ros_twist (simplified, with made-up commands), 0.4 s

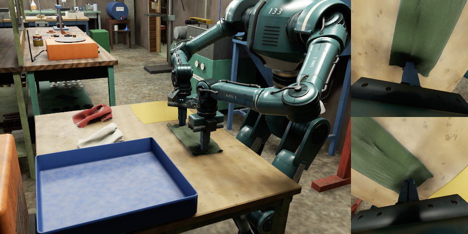R 373 -114 22, -1 0 -100, 77 -64 -1, 2. L 390 106 20, 1 0 -100, -100 1 -1, 0. Base. Camera 873 958 518, -37 -85 -37, -92 40 2

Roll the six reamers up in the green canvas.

right_twist: {linear: {x: 0.000, y: 0.000, z: 0.000}, angular: {x: 0.00, y: 0.00, z: 0.00}}
right_gripper: {position: 0.000}
left_twist: {linear: {x: 0.000, y: 0.000, z: -0.004}, angular: {x: 0.00, y: 0.00, z: 0.00}}
left_gripper: {position: 0.000}
cmd_vel: {linear: {x: 0.000, y: 0.000}, angular: {z: 0.000}}
